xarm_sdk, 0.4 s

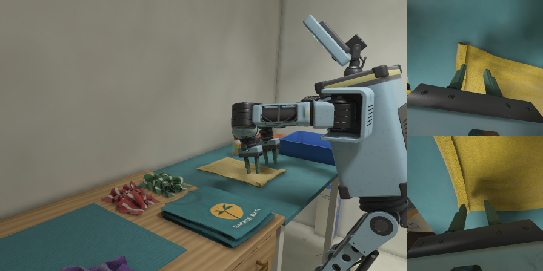R 445 -85 858, -24 0 -97, 97 0 -24, 40. L 445 100 857, -23 0 -97, 97 1 -23, 40. Base. Camera -260 1378 1381, 60 -76 -24, -78 -63 2
right.set_servo_cartesian([445.3, -85.2, 858.4, -166.3, 0.2, 89.9])
right.set_gripper_position(308)
left.set_servo_cartesian([445.4, 99.9, 857.0, -166.6, -0.4, 90.7])
left.set_gripper_position(311)
base.move(0.0, 0.0, 0.0)

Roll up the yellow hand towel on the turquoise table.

right.set_servo_cartesian([435.6, -85.6, 861.2, -180.8, 0.3, 89.8])
right.set_gripper_position(339)
left.set_servo_cartesian([434.8, 99.4, 860.1, -180.7, -0.6, 90.8])
left.set_gripper_position(342)
base.move(0.1, -0.1, 0.0)
